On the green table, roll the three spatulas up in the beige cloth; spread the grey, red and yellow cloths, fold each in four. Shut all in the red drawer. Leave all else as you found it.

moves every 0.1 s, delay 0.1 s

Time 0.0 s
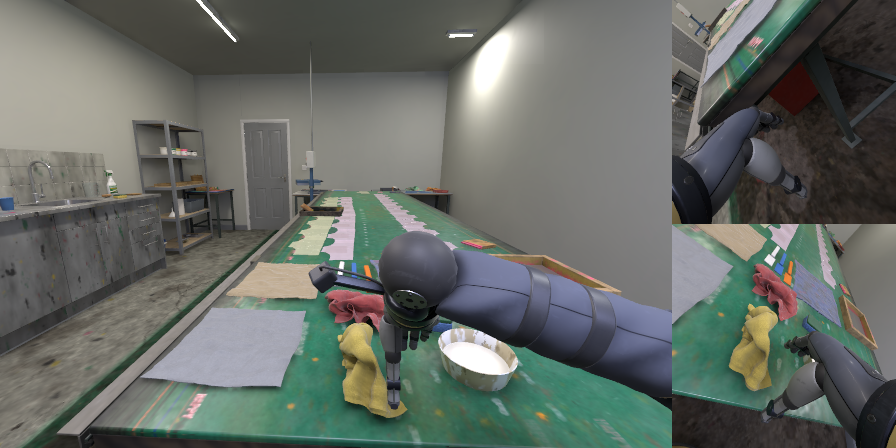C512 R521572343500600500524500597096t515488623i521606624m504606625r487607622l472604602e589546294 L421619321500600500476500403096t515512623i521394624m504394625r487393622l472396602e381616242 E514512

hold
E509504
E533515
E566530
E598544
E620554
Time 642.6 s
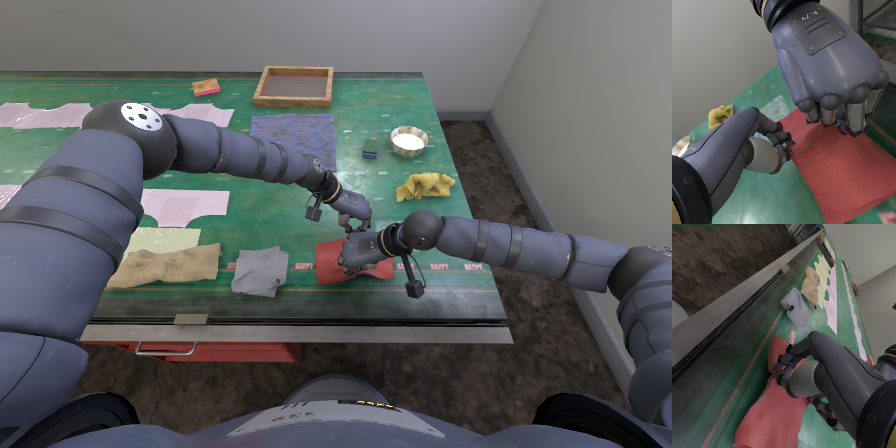C555 R511652326499599517400499500000t515542623i524555625m506555624r490543556l478542551e608590291 L511652351502600491400503503000t515458622i524448625m506452622r490458556l478458551e436556323 E500555

Lm499504498
Lt503484493i497512495
Li497512495
hold
L500499500
R499496500 L500496500
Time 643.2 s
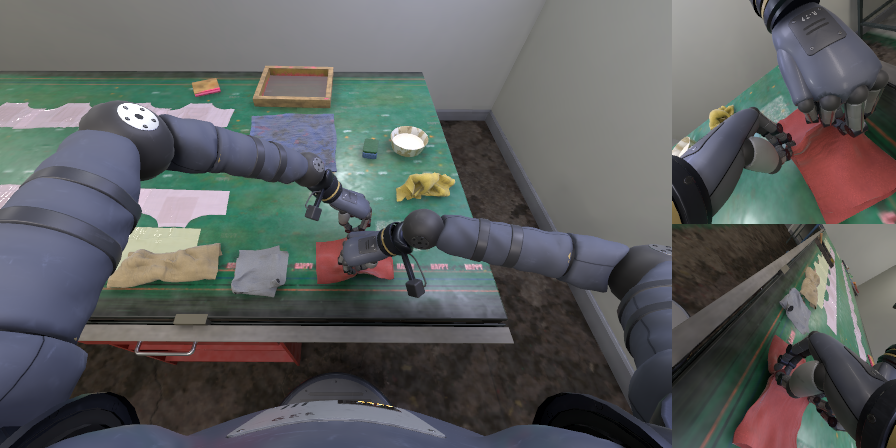C555 R511652326499599517400499500000t515542623i524555625m506555624r490543556l478542551e608589291 L511651351502600491400503504000t515457622i525448626m505453622r490458556l478458551e435556323 E500555

R499491500 L499492500
R498487500 L499487501e495494500
R497484501501500500500 L499484502e491495499
R496483502 L498484502e492498500
R496484503 L498485502499501501500e493497499
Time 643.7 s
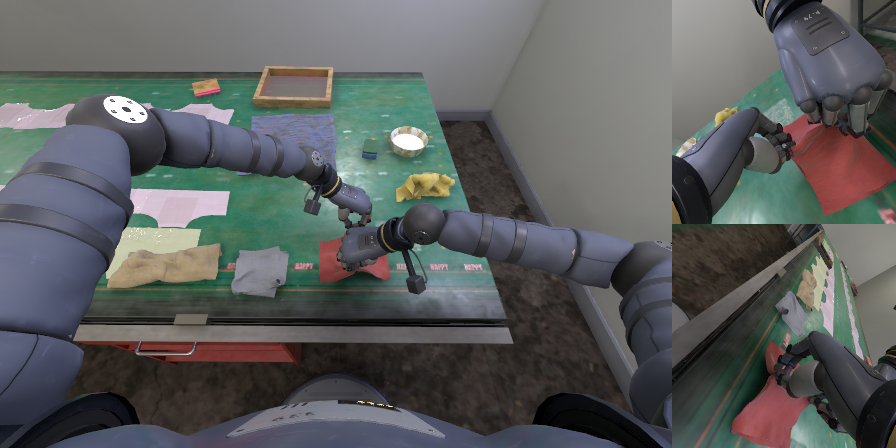C555 R510647327499598518400499500000t515542623i524555625m506555624r490543556l478542551e608587292 L511646352502600492400503503000t515457622i525448626m505453622r490458556l478458551e433554323 E500555

R495484504 L497485503e493497499
R495486503 L497486503e491497498
R495485504 L497485504e491498498
R494485504 L495485505e492496499
R492484506 L493485506
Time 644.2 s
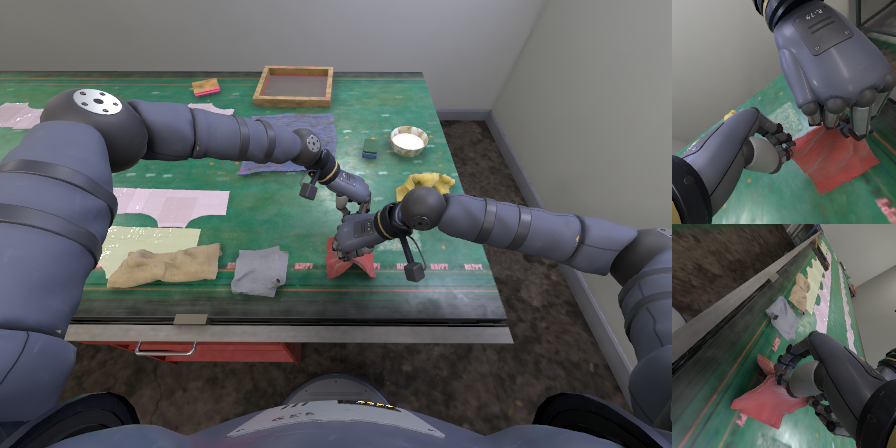C555 R508637329499598518400499500000t515542623i524555625m506555624r490543556l478542551e606584296 L509637354501600491400502504000t515457622i525448626m505453622r490458556l478458551e428552322 E500555

R491485507 L492484507
R491486508 L490486507
R491487508 L490488508
R490490508 L489490509
R490494509 L489493509
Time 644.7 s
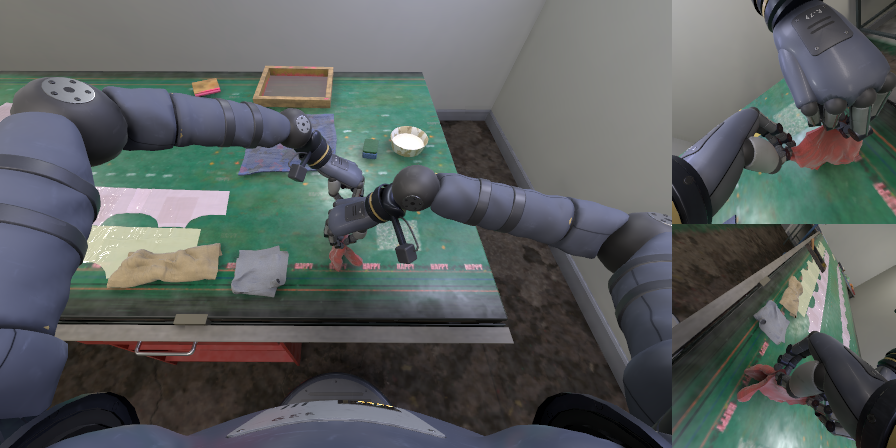C555 R503630332499598518400499500000t515542623i524555625m506555624r490543556l478542551e603582300 L505630357501600491400502504000t515457622i525448626m505453622r490458556l478458551e425549321 E500555

R489498509 L490497509
R489499509 L490500509
R490500510 L489501509
R490500510 L489500510
R489500510 L489500510500500499500
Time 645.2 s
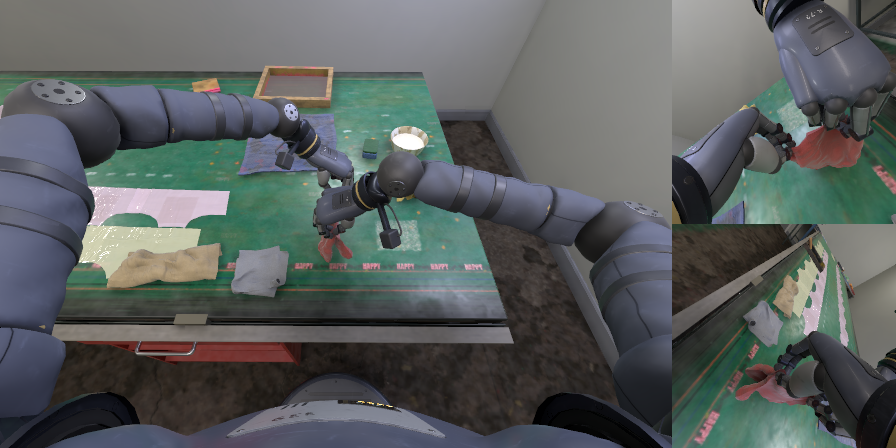C555 R498628338499598518400499500000t515542623i524555625m506555624r490543556l478542551e597582305 L499628363501600491400502504000t515457622i525448626m505453622r490458556l478458551e423549321 E500555

R489500510 L489500511
R488500511501500499500 L488500511
R488499511 L489500511500500499500
R488500512500500499500 L488500512
R488500512 L488500512501500499500
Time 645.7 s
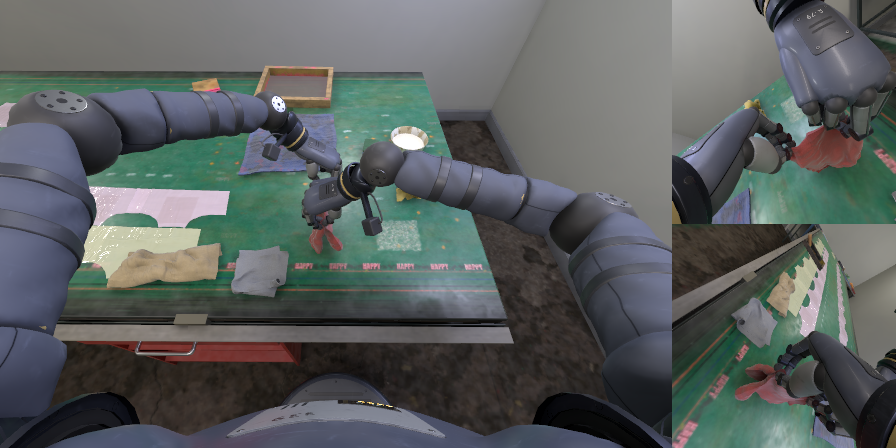C555 R491628344500598518400500500000t515542623i524555625m506555624r490543556l478542551e589582309 L493628369503600491400504504000t515457622i525448626m505453622r490458556l478458551e422552321 E500555

R487500512500500499500 L488500512
R487499513500500498500 L487500513500500499500
R487500513 L487499513
R488500513501500499500 L487500513500500499500
R490499511501500499500 L489500511500500499500
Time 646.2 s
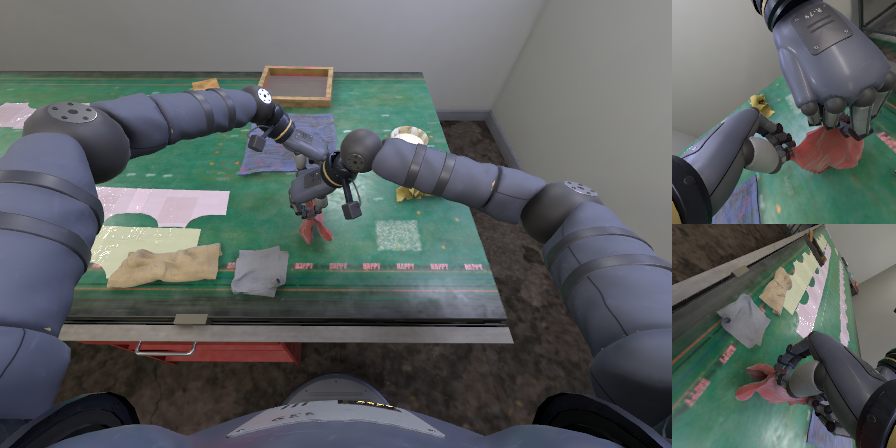C555 R484628351502598517400502500000t515542623i524555625m506555624r490543556l478542551e580581313 L486628376505599491400505504000t515457622i525448626m505453622r490458556l478458551e423556321 E500555

R492499508 L492500508500500499500
R496500504 L496500504
R499500501
hold
hold
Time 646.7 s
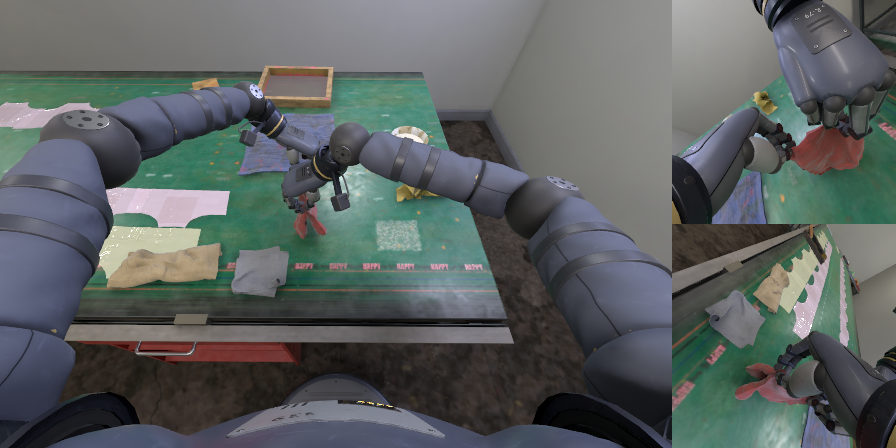C555 R481628355503598518400503500000t515542623i524555625m506555624r490543556l478542551e575581315 L482628380507599491400507504000t515457622i525448626m505453622r490458556l478458551e424558321 E500555

hold
hold
hold
hold
hold
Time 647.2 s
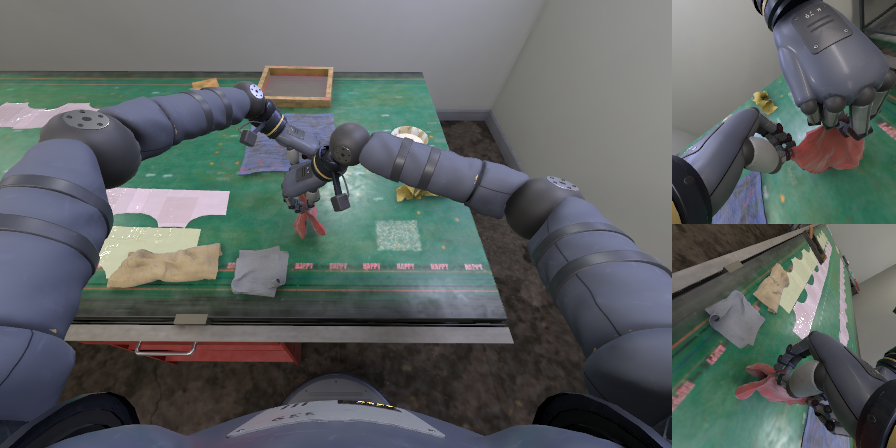C555 R481628355503598518400503500000t515542623i524555625m506555624r490543556l478542551e575581315 L482628380506599491400507504000t515457622i525448626m505453622r490458556l478458551e424558321 E500555

hold
hold
hold
R498503500499500501500 L499502499501500501500
R497506499499500502500 L497506499502499502500
R494508498500501503500 L494508498502499503500
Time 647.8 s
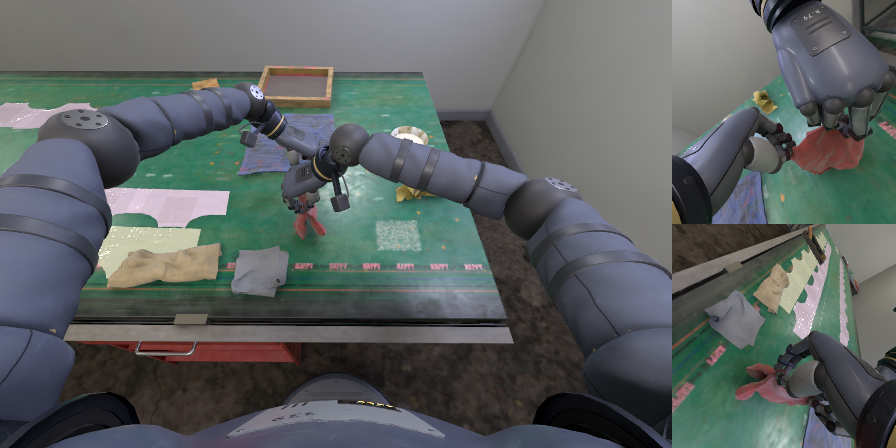C555 R480629355502598517400502500000t515542623i524555625m506555624r490543556l478542551e575581315 L482629380505600492400506504000t515457622i525448626m505453622r490458556l478458551e424558321 E500555

R492509498500501503500 L492509498503500503500
R491509499e494503500 L491508498503500502500
R489507500e491500502 L490507499502500501500
R488506500 L488506500
R487505500 L486506500501500500500
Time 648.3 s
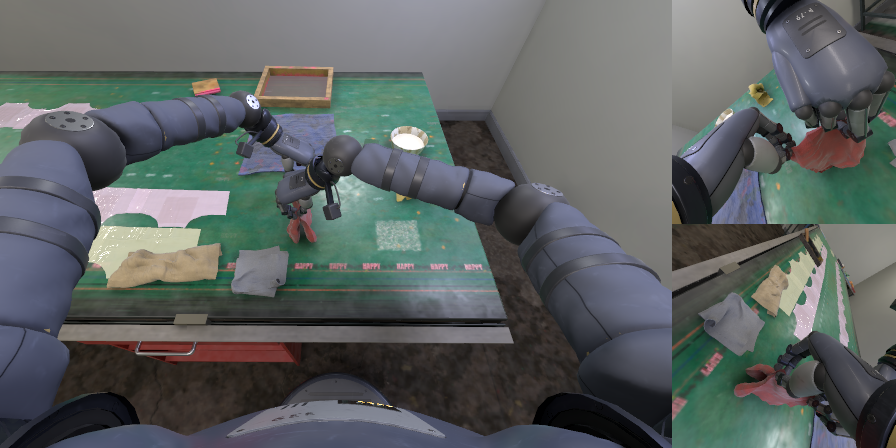C555 R475634354499599517400499501000t515542623i524555625m506555624r490543556l478542551e572584314 L477634379502600496400502504000t515457622i525448626m505453622r490458556l478458551e420558320 E500555

R486504499 L486504500502500500500
R487504500 L486504499
R486504499 L487504499
R486504500 L487504499501500500500
R487505500 L486504500
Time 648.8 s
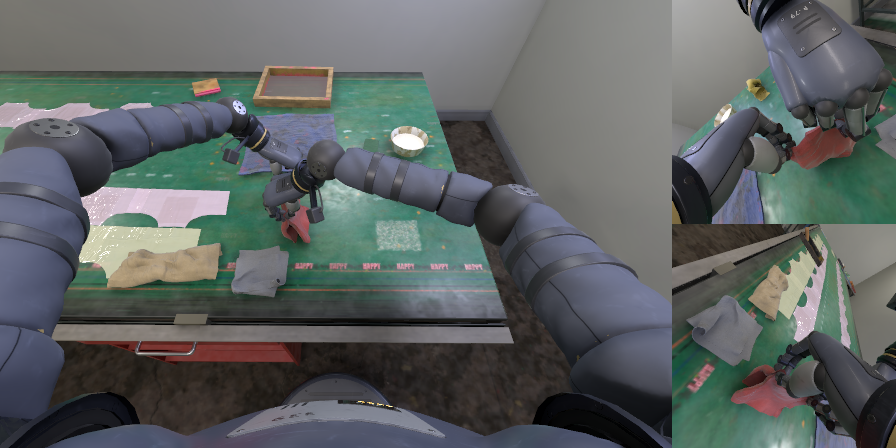C555 R467636354499599517400499501000t515542623i524555625m506555624r490543556l478542551e565585315 L469636379502600498400502504000t515457622i525448626m505453622r490458556l478458551e415559318 E500555

R488505499 L487505500501500500500
R488506500 L488506500501500500500
R488507500 L489507500501500500500
R489508500 L489507499501500500500
R489508499 L489508499501500500500
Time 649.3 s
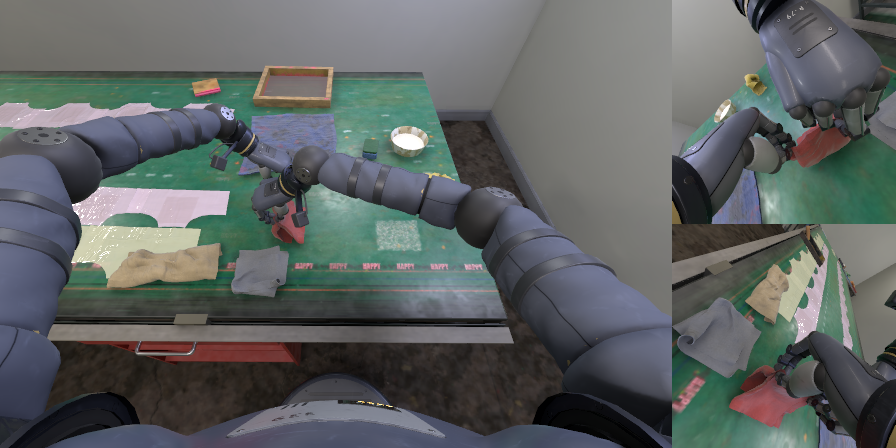C555 R460640354499599517400499501000t515542623i524555625m506555624r490543556l478542551e556587315 L462640379502600501400502504000t515457622i525448626m505453622r490458556l478458551e411561316 E500555

R489508500 L489508500501500500500
R489508500 L489509500501500500500
R489508500 L489509500501500500500
R489509500 L489509500501500500500
R490509499e489497500 L490509500501500500500
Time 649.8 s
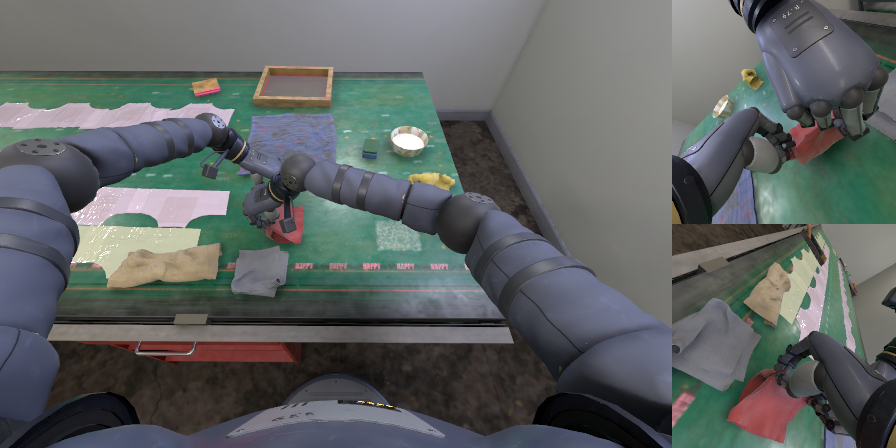C555 R455645354499599517400499501000t515542623i524555625m506555624r490543556l478542551e550588314 L456644379502600502400502504000t515457622i525448626m505453622r490458556l478458551e409564315 E500555

R490509499e489493502 L490509499501500500500
R489508500e488496500 L489508499
R489508500e487501498 L488508500
R489508500e487502497 L489508500501500500500
R489508500 L489508500
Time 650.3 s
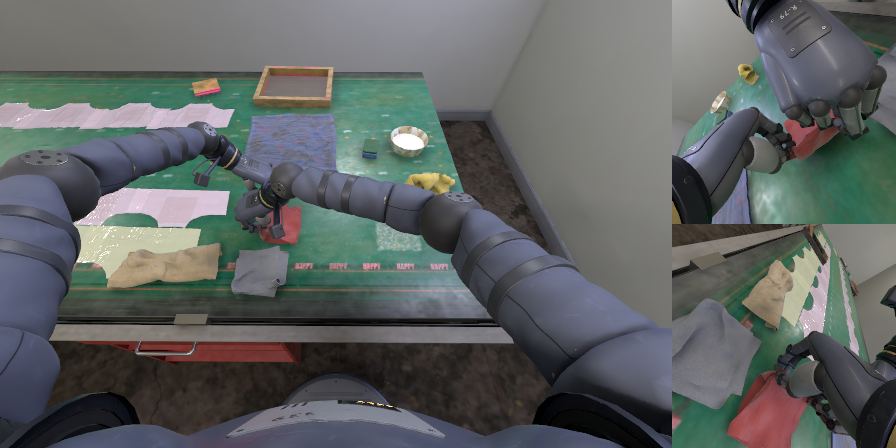C555 R449650354499599517400499501000t515542623i524555625m506555624r490543556l478542551e543587314 L450649379502600504400502504000t515457622i525448626m505453622r490458556l478458551e408567314 E500555

R489507500 L489507500
R489507500 L489508499
R489508500 L489508499
R488508500 L489508500
R488508500 L489508500
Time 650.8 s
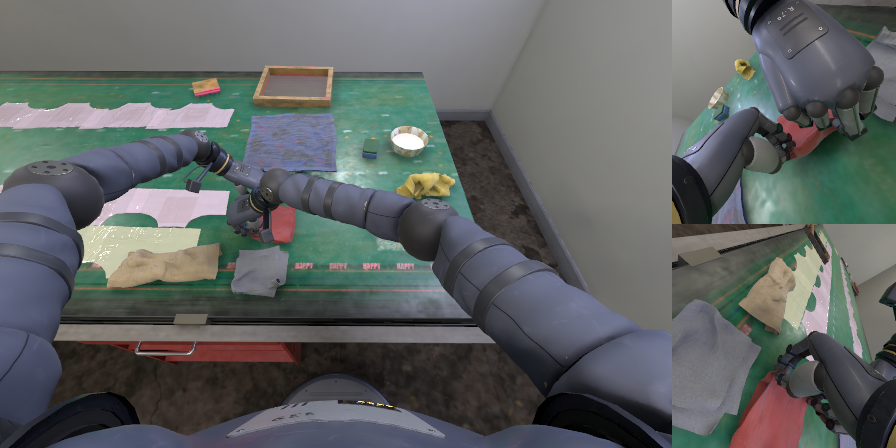C555 R442654354499599517400499501000t515542623i524555625m506555624r490543556l478542551e535588311 L444654379502600504400502504000t515457622i525448626m505453622r490458556l478458551e407571313 E500555

R489508500 L489508500501500501500
R491506499 L491506500
R494504499 L493504500500500500500
R497502500
hold
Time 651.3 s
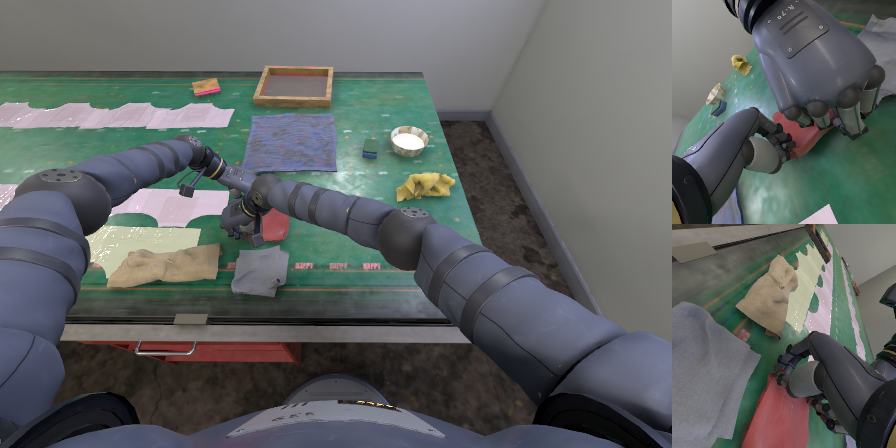C555 R437657354499599517400499501000t515542623i524555625m506555624r490543556l478542551e527589308 L439657379502600505400502504000t515457622i525448626m505453622r490458556l478458551e408574312 E500555

L500500500
hold
Lt502485494
Rt501499500i500501500m500502500r500499502l500500501 Lt502493497i497505498m501498501r500500502l501501501
R499499500t500489502i500509501m500510501r500498507l501499503 Lt501508501i499491500m501486503r500501504l501502505
Rt500482502i500515501m500515501r500498506l501498507 Lt500519502i499483500m501479503r500501506
Rt500484501i500513500 Lt500521502i500484500r500501504
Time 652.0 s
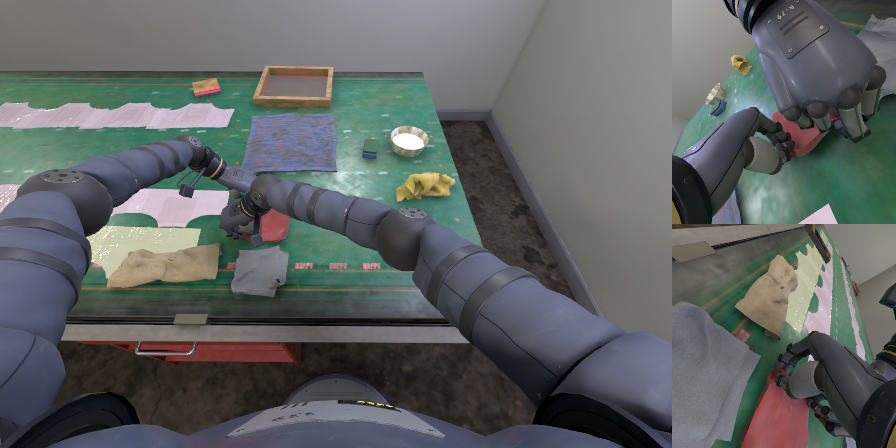C555 R437657354499599517400499501009t515536624i524560625m506561625r490541560l478541553e526589307 L439657379502600505400502504001t515460622i524444626m506444624r490458559l479460554e408574312 E500555

Rr500500502 Lt500514501i500488499m500490500l500500502
Rr500500502l500500502 Lt500505500i500496499m500496500r500500502l500500502
Ri500501500r500500502
Rr500500502 L499499500r500500502l500500502
Rr500500502 Lr500500502
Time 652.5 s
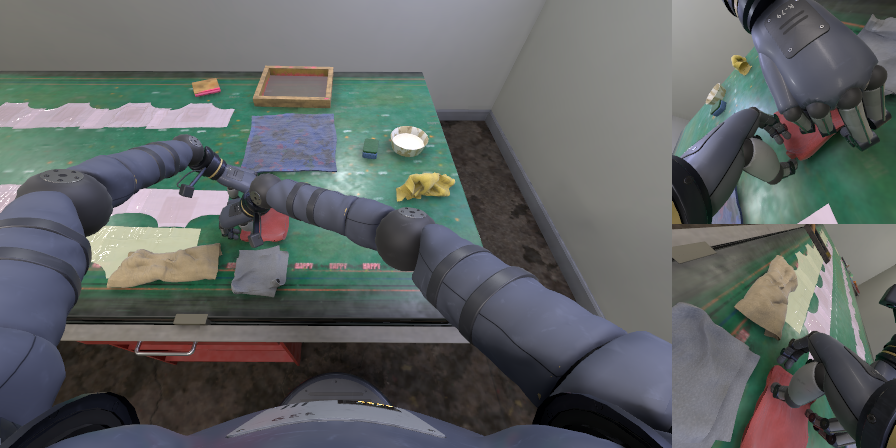C555 R437657354499599517400499501031t515524624i524570625m506570625r490540564l479539559e526589307 L439657379502600505400502504033t515477624i524430625m506430625r490459563l478460558e408574312 E500555

hold
R499499500 Lr500501501l501501501
L499499500r500501501
hold
R499499500 L499499500
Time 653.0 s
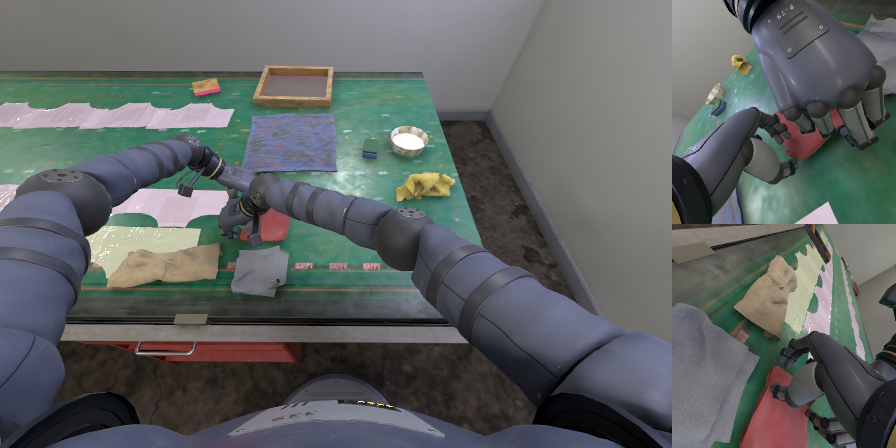C555 R437657354499599517400499501031t515524624i524570625m506570625r490540566l479540559e526589307 L438657379502600505400502504033t515477624i524430625m506430625r490460566l479461560e408574312 E500555

L499499499
R499499499
hold
R499500500 L500499500
hold
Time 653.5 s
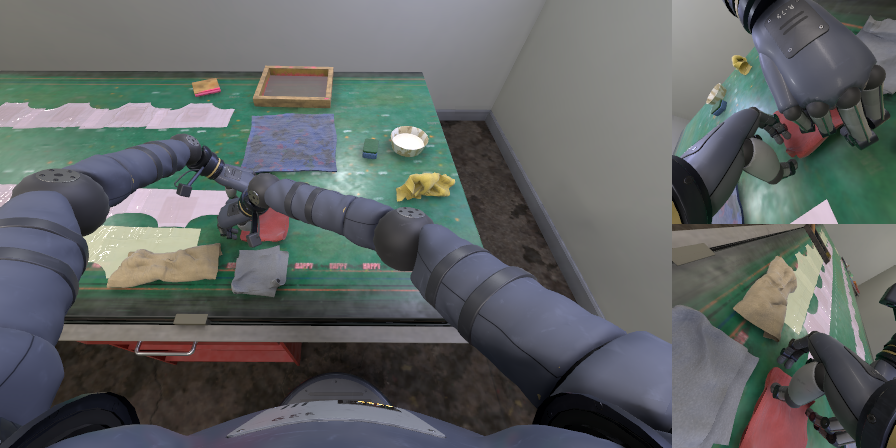C555 R436657354499599517400499501031t515524624i524570625m506570625r490540566l479540559e525589307 L437656379502600505400502504033t515477624i524430625m506430625r490460566l479461560e407573312 E500555

L500500500
hold
hold
R499490500 L498490500
R498480500 L497480500
R498473499 L496473499
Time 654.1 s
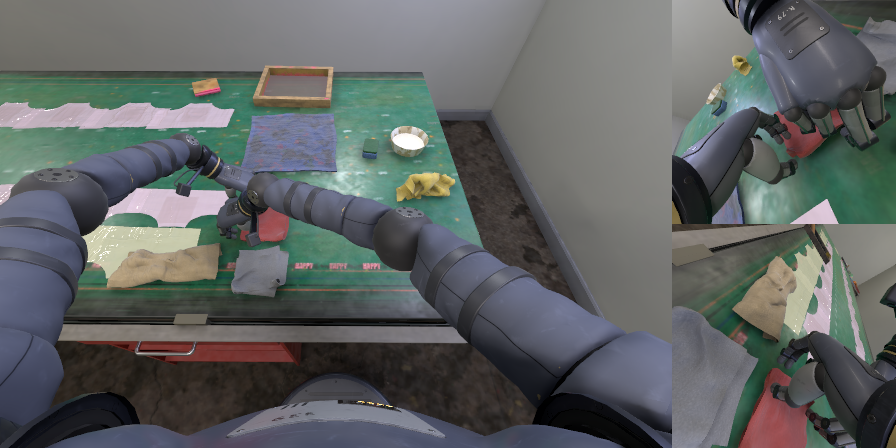C555 R436655354499599517400499501031t515524624i524570625m506570625r490540566l479540559e525588308 L437655379502600505400502504033t515477624i524430625m506430625r490460566l479461560e406572312 E500555

R501472498 L498472498
R510474498499502500500e521488513 L501473495499498500500
R520477497498503500500e530489514 L504477490498497500500
R530480495496505500500e539492513 L507480486498496501500
R536482493496506500500 L509482483498495501500
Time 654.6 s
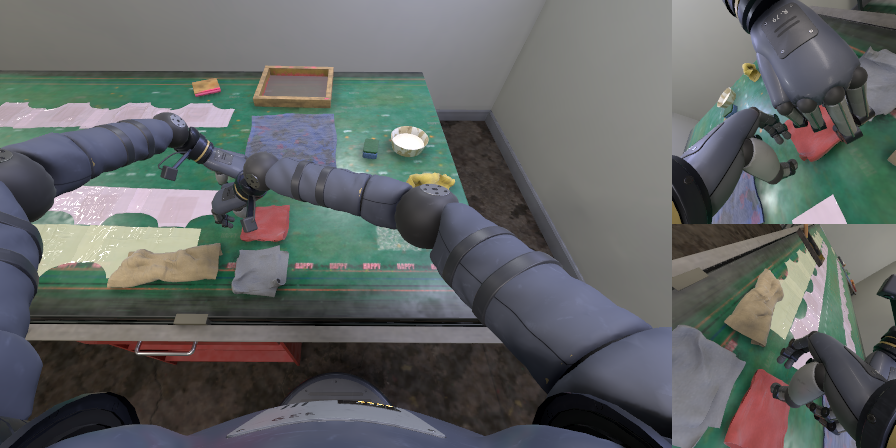C555 R441640353500599515400499504031t515524624i524570625m506570625r490540566l479540559e540582315 L437640376501600504400501501033t515477624i524430625m506430625r490460566l479461560e395560308 E500555

R540485493496507500500 L509485482498495500500e484480489
R540487494496508500500 L509488483498495500500
R538490497496508500500 L508491487498496500500
R536493499497508500500 L507493491499497500500
R535495500497509500500 L507494493500497500500
